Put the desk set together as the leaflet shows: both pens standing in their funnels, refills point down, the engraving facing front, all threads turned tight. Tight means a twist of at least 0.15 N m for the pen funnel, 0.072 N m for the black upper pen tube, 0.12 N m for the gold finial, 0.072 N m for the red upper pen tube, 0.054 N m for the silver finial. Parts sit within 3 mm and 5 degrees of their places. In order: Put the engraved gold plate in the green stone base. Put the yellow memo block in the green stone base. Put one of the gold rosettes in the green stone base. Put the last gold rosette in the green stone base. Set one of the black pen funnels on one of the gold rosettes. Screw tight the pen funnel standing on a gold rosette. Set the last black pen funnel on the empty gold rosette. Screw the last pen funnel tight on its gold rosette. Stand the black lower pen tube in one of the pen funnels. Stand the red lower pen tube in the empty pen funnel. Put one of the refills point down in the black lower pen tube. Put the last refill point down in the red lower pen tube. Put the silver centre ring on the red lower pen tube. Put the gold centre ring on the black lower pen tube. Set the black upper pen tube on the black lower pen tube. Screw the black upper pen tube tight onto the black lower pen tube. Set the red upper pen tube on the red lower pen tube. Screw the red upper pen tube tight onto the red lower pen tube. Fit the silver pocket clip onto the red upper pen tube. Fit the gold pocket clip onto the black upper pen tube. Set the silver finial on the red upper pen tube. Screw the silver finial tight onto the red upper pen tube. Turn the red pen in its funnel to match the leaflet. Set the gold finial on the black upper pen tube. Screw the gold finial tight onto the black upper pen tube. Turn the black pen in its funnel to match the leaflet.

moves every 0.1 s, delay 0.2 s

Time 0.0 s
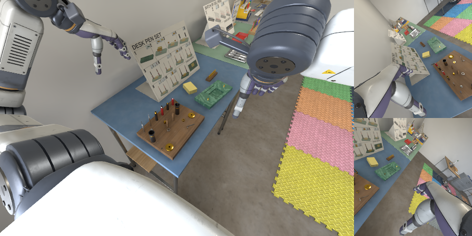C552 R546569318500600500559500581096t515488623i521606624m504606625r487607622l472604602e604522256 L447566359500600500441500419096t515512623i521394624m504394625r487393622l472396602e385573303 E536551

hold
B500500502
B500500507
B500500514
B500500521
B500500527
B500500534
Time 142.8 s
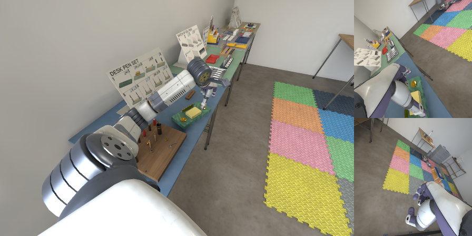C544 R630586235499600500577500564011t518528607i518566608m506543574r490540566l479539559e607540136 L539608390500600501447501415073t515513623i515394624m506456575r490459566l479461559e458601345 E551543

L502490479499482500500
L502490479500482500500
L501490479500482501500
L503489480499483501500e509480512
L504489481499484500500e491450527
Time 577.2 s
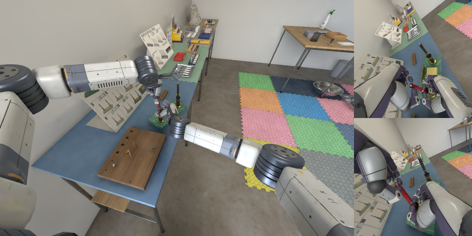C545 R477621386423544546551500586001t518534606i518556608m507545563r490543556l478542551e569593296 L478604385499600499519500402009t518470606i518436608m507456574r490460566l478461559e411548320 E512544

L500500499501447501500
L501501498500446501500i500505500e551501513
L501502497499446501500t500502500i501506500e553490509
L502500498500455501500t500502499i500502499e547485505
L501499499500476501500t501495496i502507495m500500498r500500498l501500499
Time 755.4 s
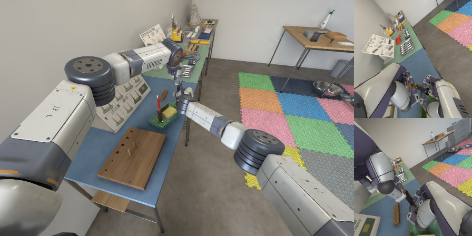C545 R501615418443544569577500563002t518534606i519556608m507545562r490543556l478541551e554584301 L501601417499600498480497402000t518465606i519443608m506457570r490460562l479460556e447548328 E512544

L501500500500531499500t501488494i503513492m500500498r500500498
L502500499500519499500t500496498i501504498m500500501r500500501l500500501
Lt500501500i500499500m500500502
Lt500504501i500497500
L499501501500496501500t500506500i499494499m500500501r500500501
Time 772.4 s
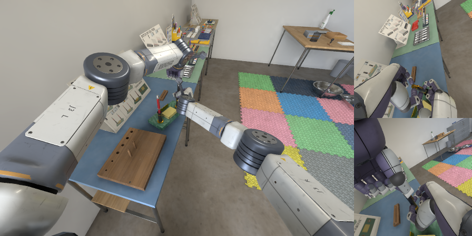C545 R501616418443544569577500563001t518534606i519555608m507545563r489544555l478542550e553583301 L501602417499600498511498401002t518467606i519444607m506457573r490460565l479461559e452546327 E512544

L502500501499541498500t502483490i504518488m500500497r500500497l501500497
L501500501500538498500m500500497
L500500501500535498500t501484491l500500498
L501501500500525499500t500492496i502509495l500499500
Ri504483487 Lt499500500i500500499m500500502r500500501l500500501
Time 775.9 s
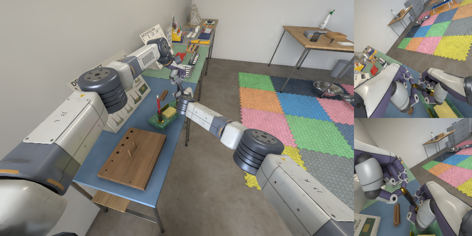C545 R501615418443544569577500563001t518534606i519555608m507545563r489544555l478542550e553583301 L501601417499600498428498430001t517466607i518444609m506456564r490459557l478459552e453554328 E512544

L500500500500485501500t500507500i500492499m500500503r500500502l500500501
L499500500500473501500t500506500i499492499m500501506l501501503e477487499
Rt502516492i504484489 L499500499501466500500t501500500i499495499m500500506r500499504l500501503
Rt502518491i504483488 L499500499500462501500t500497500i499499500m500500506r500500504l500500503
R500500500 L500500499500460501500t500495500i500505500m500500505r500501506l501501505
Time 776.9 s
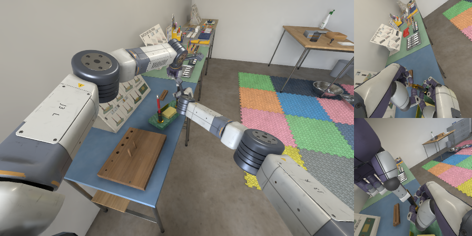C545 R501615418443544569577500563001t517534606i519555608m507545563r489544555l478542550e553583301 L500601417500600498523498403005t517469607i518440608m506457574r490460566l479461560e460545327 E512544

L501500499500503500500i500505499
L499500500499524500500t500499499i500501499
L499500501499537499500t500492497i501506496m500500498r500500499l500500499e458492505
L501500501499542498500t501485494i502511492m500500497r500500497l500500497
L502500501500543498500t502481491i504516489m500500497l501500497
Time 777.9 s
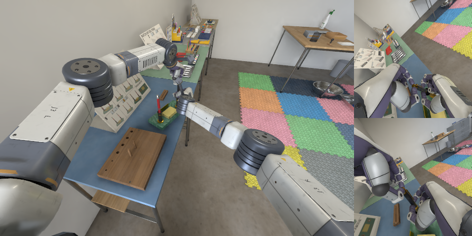C545 R501615418443544569577500563001t518534606i519555608m507545563r489544555l478542550e554583301 L501601417498600498456497410001t519467607i519445608m506457570r490460562l479461556e446550328 E512544

Lt500501500i500499500l500500502
L499501499500501500500t500503500i500497499l500500502
L499501500499498500500t500505500i500495499
L499501501500488500500t499506500i499491499m500500502r500500502l500500501
L500500500500475500500t499503500l500500502e476488500
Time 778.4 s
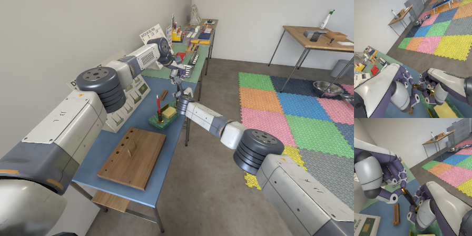C545 R501615418443544569577500563001t518534606i519555608m507545563r489544555l478542550e553583301 L501601418499600498429498430004t519468607i519443608m506457570r490460562l479460557e452554328 E512544

L499499499500467501500t499499500i499496500m500500503r500500502
L500500499500462501500r500500502
L501500499501460501500t500494499i501505500m500500502l500501501e510481498
L500500499501459501500
L500499499500458501500t500496500i501505500
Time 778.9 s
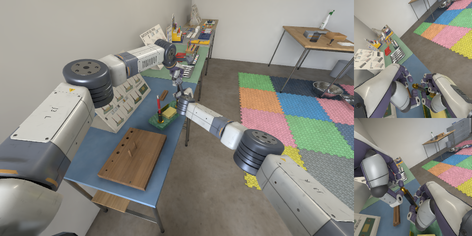C545 R501616418443544569577500563001t518534606i519555608m507545563r489544555l478542550e554584301 L501602417499600497475497403010t518471607i518436608m506457573r490460565l479460558e448546328 E512544

L500499500500458501500t500502500i500505500
L501500500500463501500i500505500
L501500499500479500500i500505500
L501501499500499500500i501505500
L499501500500520500500t500499500i500501500e473489504
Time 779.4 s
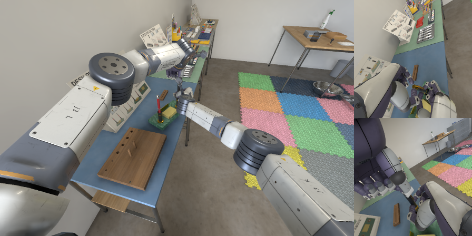C545 R501615418443544569577500563001t518534606i519555608m507545563r489544555l478542550e553583301 L500601417499600498543498410005t517470607i518444608m506457574r490460565l478461559e466547325 E512544

L500500501499535499500t501493497i501505496m500500499r500499499l501499499
L500500500499542499500t501486494i502510492m500500497r500500498l501499498
L501500501500543499500t502482490i504515488r500500497l501499497
L501501501500542498500m500500497r500500497
L501501501499540498500t501482490i503519488m500500497r500500497l500500498
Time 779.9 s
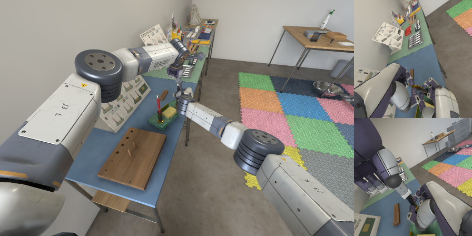C545 R501615418443544569577500563001t518534606i519555608m507545563r490544555l478542550e553583301 L501601417499600497503498400002t518468606i519445608m507457573r490460565l479461558e453544327 E512544

L500501501499538498500t501483490i504519488m500500497r500500497l500500498
L500500501500536499500t501484490i504518488
L500501500500526499500t501492495i502509494r500500499
L500502500500511499500t500500499i500499499m500500502r500500502l500500501
Lt500503499i499497499r500500502
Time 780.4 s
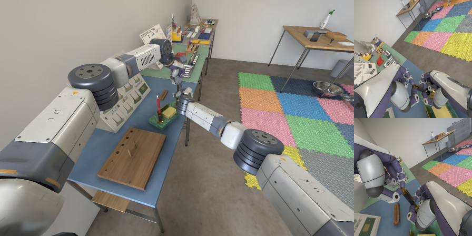C545 R501615418443544569577500563001t518534606i519555608m507545563r490544555l478542550e553583301 L501601418499600498432498426001t518467607i519445609m507457568r491460560l479460555e452553328 E512544

L500501500500499500500t500505500i498495500
L499500500500490500500t499507502i498492500m500500502r500500502l500500502
L500500500500477500500t499502500m500500502e478488501
L499499500500468500500t499499500m500500503r500500502
L499500499500464501500t500497499i500499500r499500502l500500502
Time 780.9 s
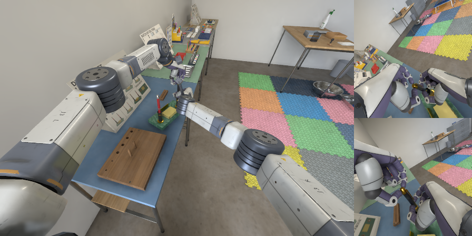C545 R501615418443544569577500563001t518534606i519555608m507545563r489544555l478542550e553583301 L501601417499600498433498426008t518471607i518440608m507457570r491460562l479460556e450554328 E512544

L500500499500461501500t500494500i501505500m500500502r499499503l500501502
L501500499500459501500
L501499499501458501500t500496500i501505500e532490498
Ri504482487 L500499499501457501500t500502499i500505500
L501500500500461501500i500505500
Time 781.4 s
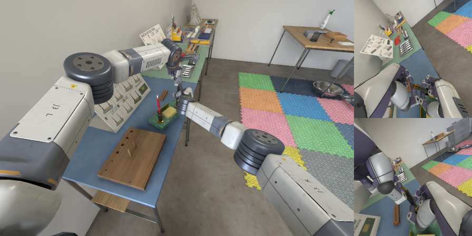C545 R501615418443544569577500563001t518534606i519555608m507545563r489544555l478542550e553583301 L500601417500600497501497400004t517468607i518440608m507457574r490460566l478461559e453544327 E512544

L502501499500476501500t501502499i500505500
L501501499500494501500i501505500
L499500500499516500500t501496499i501504498r500500499
L499500501499533499500t501494498i501504497m500500498r500500498l501499499e460490505
L499500501499541499500t501492497i501505496m500500497r500500497l501499498
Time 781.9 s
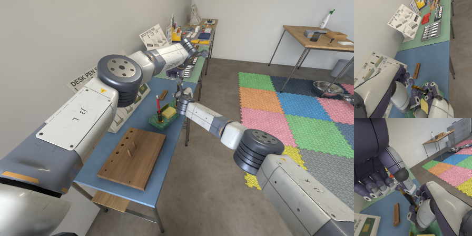C545 R500616418443544569577500563001t518534606i519555608m507545563r490544555l478542550e553583301 L500601417499600498541499409004t517470606i519446609m507457574r490459566l478461559e462546326 E512544

L500501500500543499500t500493497i501507496r500500497l501500497
L502501501500542498500i501509495m500500497r500500497l500500498
L501501501499541498500t499494496l500500498
L500501501500538498500t499493496i502510494m500499498r500499498
L500500501500536498500
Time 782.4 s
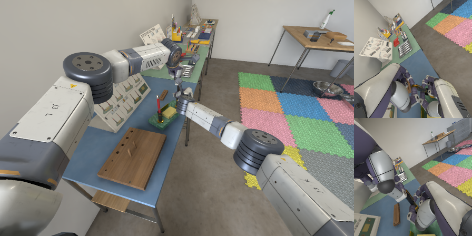C545 R501615418443544569577500563001t518534606i519555608m507545563r489544555l478542550e553583301 L501601417499600498468497405001t519467607i518445609m507457570r490460563l479461556e447549328 E512544

L500501501500528499500t499492495i502511493m500500498r500499498l500499499
L501501500500515499500
Lt500491495i502513492l500499499
hold
L499500500500500500500t503490494m500499499r500500499l501500499
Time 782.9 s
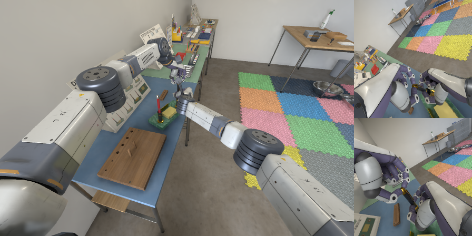C545 R501615418443544569577500563001t518534606i519555608m507545563r489544555l478542550e553583301 L501601418499600498428498430000t516466606i525446609m507456568r490458560l478459555e453554328 E512544

Li502514490
hold
L500501500t501493497i502509495
L501501498t500499500i500501500m500501500l500500501
L502501497500499500500t499502500i499498500
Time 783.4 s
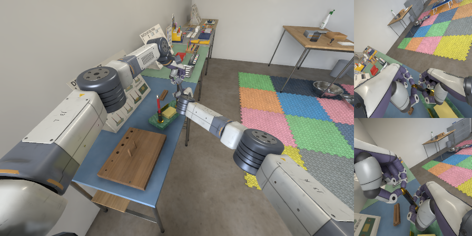C545 R501615418443544569577500563001t518534606i519555608m507545563r489544555l478542550e553583301 L501601417499600498428498430001t517466607i519445609m507456567r490459559l479459554e453554328 E512544

Lt500504500i499496500
L500501500500492500500t500508501i498490499m500500502r500500502l500500501e491494501
L499501501500479500500t500506500i498491498m500500505r500500503l500500502
L499500500500469501500t500500499i499495499m500500506r500500503
L500499499500463501500i500500499r500500503
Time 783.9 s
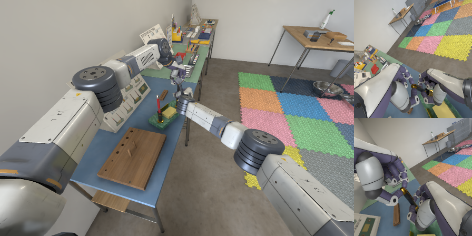C545 R501615418443544569577500563001t518534606i519555608m507545563r489544555l478542550e554583301 L501601417499600498435498424010t517472607i518438609m507456568r490459560l478459555e447551328 E512544

L500499499500461501500t501495500i501505500m499500503r500501504l501502504
L500499499501459501500t501495500i501505500
L500500499501458501500i500505500e530489498
L500500499500458501500i500505500
L501500500500460501500i501505500
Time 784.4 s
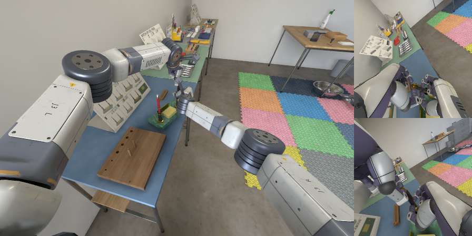C545 R501615418443544569577500563001t518534606i519555608m507545563r489544555l478542550e554583301 L501601416499600498500498400005t518468607i518439608m506457574r490460566l479461559e453543327 E512544

L501501499500473501500t500502500i501505500
Rt503517491i504482486 L501500499500492500500t500503500i501505500
L500500500500514500500t500497498i500503498
L500501501499532499500t501488495i501508494m500500498r500500498l500499498
L500500500499541499500t502481491i503513490m500500497r500500497l501500497e457492504
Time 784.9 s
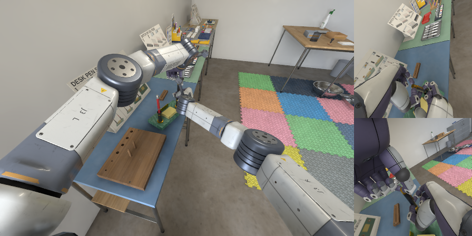C545 R501615418443544569577500563001t518534606i519555608m507545563r489544555l478542550e553583301 L501601417499600498541499409004t517469607i519445609m506457574r490460566l479461560e462545326 E512544

L500500500500543499500t502482490i504516489
L501500500500542498500t502482490i504518488m500500497r500500497l501500497
L501500501499541498500m500500497r500500497
L501500501499539498500t501482490m500500497l500500497
L501500501500536498500i504518487m500500497r500500497l500500498
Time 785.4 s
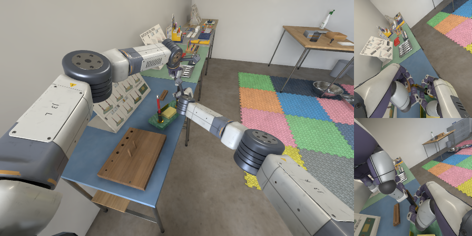C545 R501616418443544569577500563001t518534606i519555608m507545563r490544555l478542550e554584301 L501601417499600498469497405000t518466606i518444608m506457570r490460562l479461556e446548328 E512544

L501500500500529499500
L501500500500516499500m500500497r500499497l500499498
hold
Lm500500497l500499498
Lm500499498r499499498l500499499
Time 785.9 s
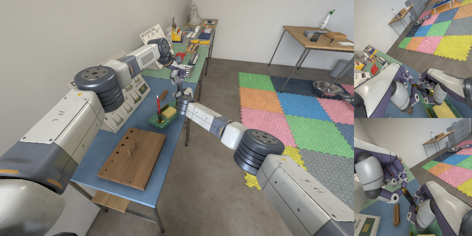C545 R501616418443544569577500563001t518534606i519555608m507545563r489544555l478542550e553583301 L502601417500600497428498430000t518465606i519444609m506457566r490459558l479460553e452554328 E512544

Rt503523486i505478481r500499501l500500501 Lt500489494i502512492m500499499r500499499
Rt504527482i506475477 Lt500498499i500502499m500500501r500500501l500500501
Rt505528481i507474476 Lt500502500i499498500
Rt504527482i506474477 L500501499500499500500t501504500i497496500
Rt504523487i506477481m500500499r500501499l500500499 L499501500t501506500i499492500m500501502r500501501l500501501
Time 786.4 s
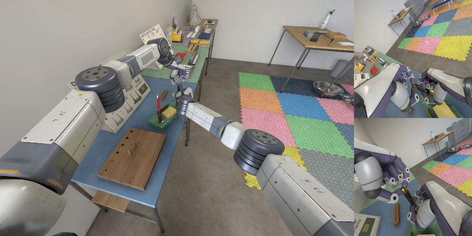C545 R501616418443544569577500563000t518535606i519555608m507545563r490543556l478542551e553583301 L502601417500600497428498430001t518466607i521444609m506456564r490459557l478459552e452554328 E512544

Rt503519490i505480485r500501498 L499501501t500506500i498492499m500500505r500502503l501502503
Rt503516493i504483488 L499501501500494501500t499501500i498495499m500500506r500502503l501502503
Rt502514494i503484489r500500499 L499500500500480501500i499499499m500500506r500500505l501500505
Rt502513494i503485490 L499499500501468501500i500501500m500500505e482481500
Rt502514493r500500501 L499500499501463501500r500499503
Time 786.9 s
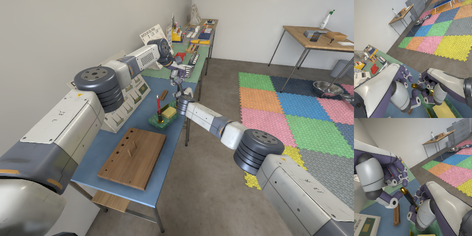C545 R501616418443544569577500563001t518535606i519555608m507545562r490544555l477542550e553583301 L501602417499600497431498427012t518472606i518435608m506457569r491461561l479462555e450553328 E512544

L499500499500460501500t500499500i500501500r500500502l500500502
L500500499500458500500
L501500500500457501500r500500501
L500500500500458501500e543498496
L501500499500459501500
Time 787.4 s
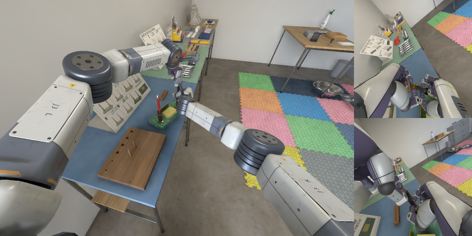C545 R501615418443544569577500563001t518534607i519555608m507545562r490543556l477542550e553583301 L500602417500600498500498400009t518470607i517436608m506457574r491460565l479461559e453544327 E512544

L501499499500471501500
L501501498500487501500
hold
hold
hold
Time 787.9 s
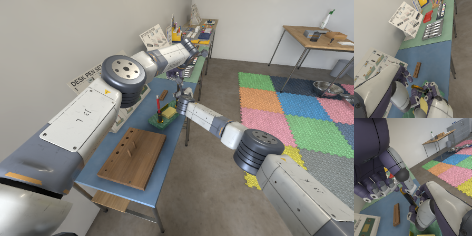C545 R501616418443544569577500563001t518534607i519555608m507545562r490543556l477542550e553583301 L500601417499600498548499412009t518470607i517436608m506457574r491460566l479461560e468547325 E512544

hold
hold
hold
Rt502513494i502487491m500500501l501500501
Rt501506497i501493496
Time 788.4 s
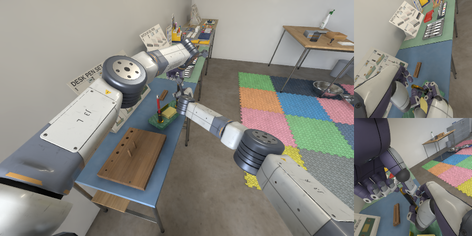C545 R501616418443544569577500563001t518534607i519555608m507545562r490543556l477542550e553583301 L500602417499600498548499412009t518470607i517436608m506457574r491460566l479461560e468547325 E512544

Rt500499500i500501500m500500499l500500499
Rt500497500i500502500m500500499l500500499
Rt500495500i500504500
Rt499489500i499513499m500499504r500499502l500500502
Rt499490500i498513499m500498507r500498506l501497504
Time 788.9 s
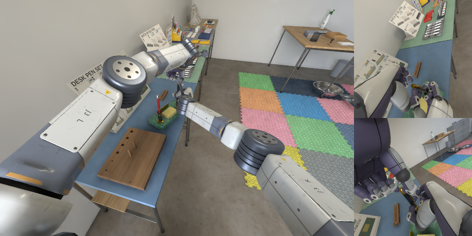C545 R501616418443544569577500563005t518532607i519557609m507545562r490543556l478542550e553583301 L500602417499600498548498412009t518470607i517436608m506457574r491460566l479461560e468547325 E512544

Rt499497499i498508499m500498508r500499504l501498504
Rm500499507r500498506l501498506
R501499499t500503500m500501506r500500503
R502499497
R502499498r500500502l500500502
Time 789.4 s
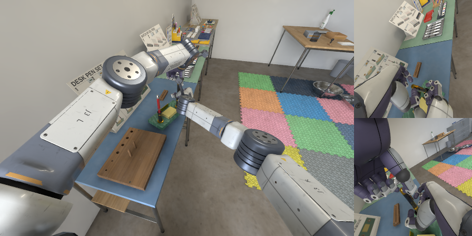C545 R501616418443544569577500563017t517524606i517569607m507543570r490542561l478540554e553583301 L500602417499600498548498412009t518470607i517436608m506457574r491460566l479461560e468547325 E512544

hold
Rl501500502
Rr500499501 L500500500
Rr500499501
hold
hold
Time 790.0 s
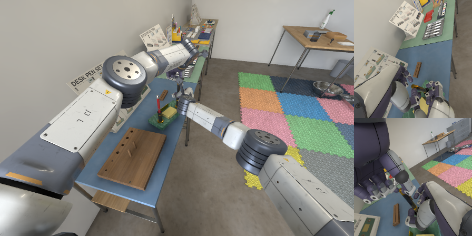C545 R501615417443544569577500563016t517525607i517569607m507544574r490540566l479539559e555584301 L501602417499600498548498412009t518470607i517436608m506457574r491460566l479461560e468547325 E512544

R503498496
R505496493
R507495492
R506495493
R504497496
hold
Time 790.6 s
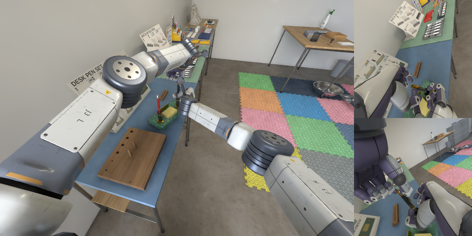C545 R503613415443544569577500563016t517525607i517569607m507544574r490540566l479539559e562584301 L501602417499600498548498412009t518470607i517436608m506457574r491460566l479461560e468547325 E512544

R500500500
hold
hold
R496503504
R493506508
R492506509
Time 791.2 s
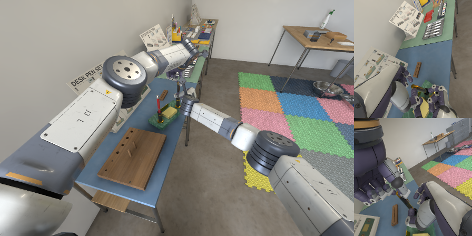C545 R504613414443544569577500563016t517525607i517569607m507544574r490540566l479539559e561585301 L501602417499600498548498412009t518470607i517436608m506457574r491460566l479461560e468547325 E512544

R493505508
R496503505
hold
hold
Rt500505500i500495501
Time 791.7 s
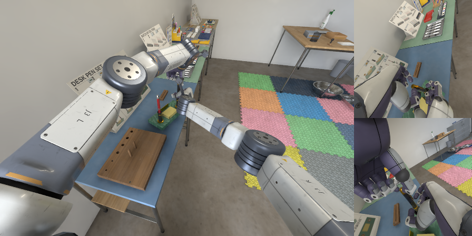C545 R501616418443544569577500563016t517525607i517569607m507544574r490540566l479539559e554584301 L501602417499600498548498412009t518470607i517436608m506457574r491460566l479461560e468547325 E512544

hold
Ri501495500
Ri501494500
Ri501494500
Rt500501500
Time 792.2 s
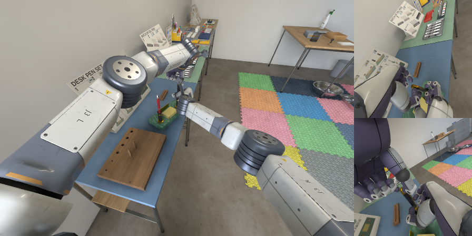C545 R501616418443544569577500563008t517530607i518563608m507544574r490540566l479539559e554584301 L501602417499600498548498412009t518470607i517436608m506457574r491460566l479461560e468547325 E512544

Rt501503500i501494500
Rt501504500i501494500
Rt500504500i500494500
Rt500501498i500498498
Rt501505496i501495495m500500498r500500498l500500498
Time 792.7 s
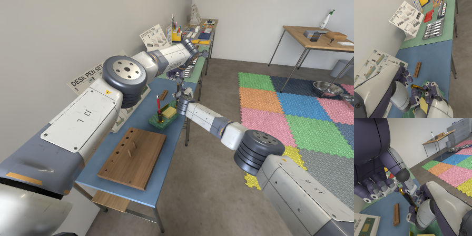C545 R501616418443544569577500563003t518532607i519556609m507544574r490540566l479539559e554584301 L501602417499600498548498412009t518470607i517436608m506457574r491460566l479461560e468547325 E512544

Rt501509494i502492493m500500497r500500497
Rl501500497
Rt501509496i502490495m500500497r500500497
Rm500500497r500500497l501501498
Rm500500497l500500498
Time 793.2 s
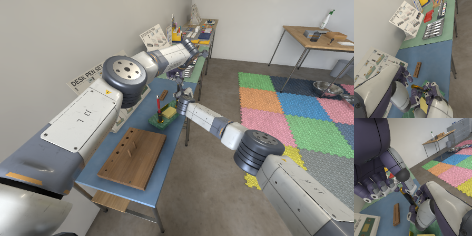C545 R501616418443544569577500563001t518534606i519556608m507544571r490540563l479539557e554584301 L501602417499600498548498412009t518470607i517436608m506457574r491460566l479461560e468547325 E512544

Rt500508496m500500497r500500497l500500498
hold
Rm500500497r500501497l500501498
hold
Rt501508496m500500497l500501498
hold
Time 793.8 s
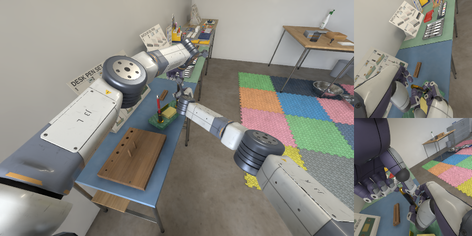C545 R501616418443544569577500563001t518534606i520556608m507544566r490540558l479540553e554584301 L501602417499600498548498412009t518470607i517436608m506457574r491460566l479461560e468547325 E512544

Rm500501498r500501499l500501498
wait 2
Rt500504498i500495497
Rt499500500i500499500m500499501r500499500l500499501
Rt500498500i500502500
Rt500495500i500504499
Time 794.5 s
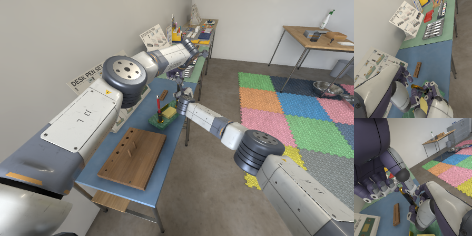C545 R501616418443544569577500563002t518534606i520556608m507545563r490542557l478542551e554584301 L501602417499600498548498412009t518470607i517436608m506457574r491460566l479461560e468547325 E512544

Rt500495501
Rt500497500
Rt500501500i499503500m500499504r500500503l501499503
Rm500500506r500499504
Rt500502500i498502500m500499507r500500507
